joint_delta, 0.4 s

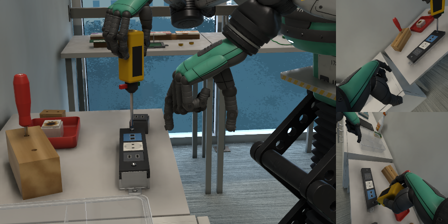R joints 54 55 -38 131 62 -82 29, 439 -129 221, 3 1 -100, 86 52 3, 35, tips 21 22 124, 20 73 126, 4 71 125, -12 69 121, -28 67 109. L joints 37 72 -32 135 61 -69 31, 422 195 162, 0 -1 -100, -91 40 0, 54, tips 15 0 124, 15 -94 125, 6 -44 74, -10 -40 66, -22 -40 59. Torso joints 259. Base. Camera 690 822 394, -31 -90 -30, -94 33 -1

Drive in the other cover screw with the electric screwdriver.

R493502496498496504498485t499539484i500476492m501488496r500497499l500500500 L502497499498500497499501t500500500i500500500m500500500r500500500l500500500 B500500500
